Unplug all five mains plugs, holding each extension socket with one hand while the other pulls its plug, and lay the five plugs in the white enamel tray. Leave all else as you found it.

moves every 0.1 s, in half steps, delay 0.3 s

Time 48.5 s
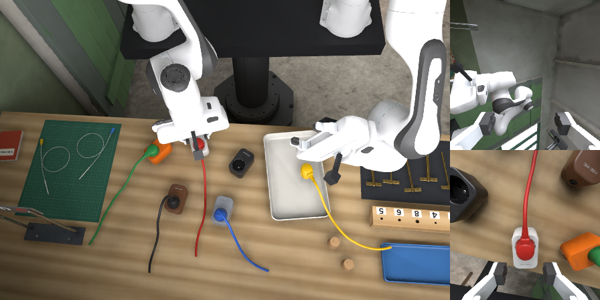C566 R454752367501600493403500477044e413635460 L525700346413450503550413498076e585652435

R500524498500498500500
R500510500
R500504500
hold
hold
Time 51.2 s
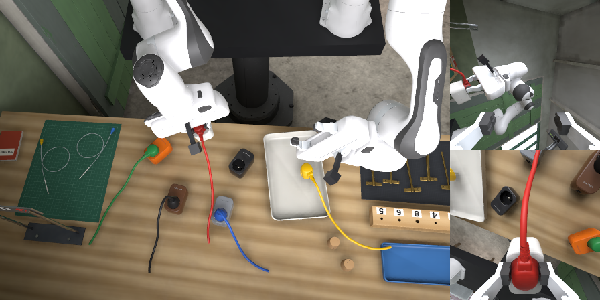C566 R462722364528596505406528479033e410631466 L525700346413450503550413498076e585652435

R572436464518502463500e491536448
R578440464518502463500e493544442
R580448462516502463500
R586456464516502463500
R590466463516502463500
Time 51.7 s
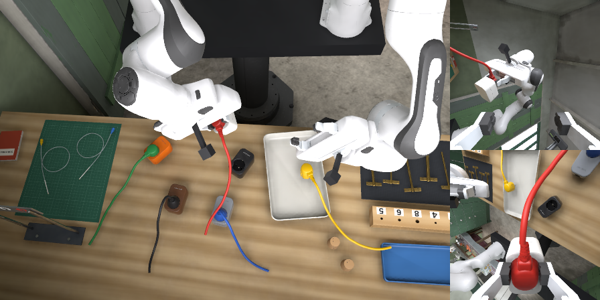C566 R480702356557580518420559487033e408639455 L525700346413450503550413498076e585652435

R594476463516502463500
R596494467514502469500
R597510475511502475500
R583522486
R566530493502502494500 L500500500500500500460
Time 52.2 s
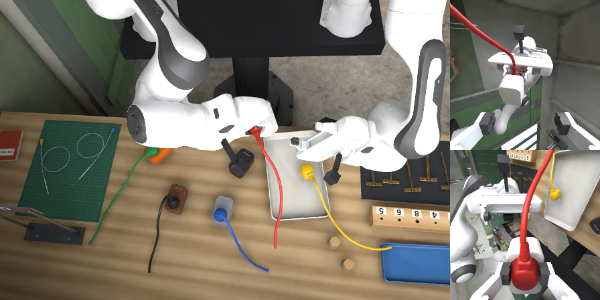C566 R503693346579555527443582499033e414657439 L525700346413450503550413498076e585652435

R546526498 L500500500500500500460
R530520498 L500500500500500500460
R514506499
L500500500500500500460
L498500500500500500490
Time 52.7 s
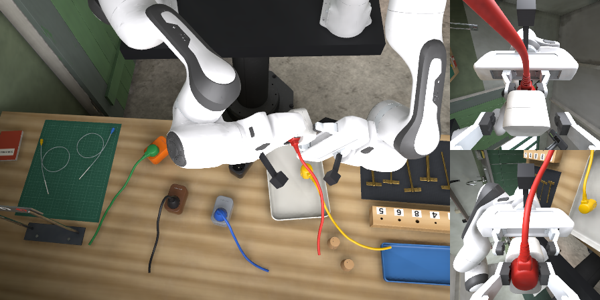C566 R521699343583548528450587502033e423668435 L525700346413450503550413498072e585652435

L498500500500500500490
L500500500500500500490
R502500500
hold
hold
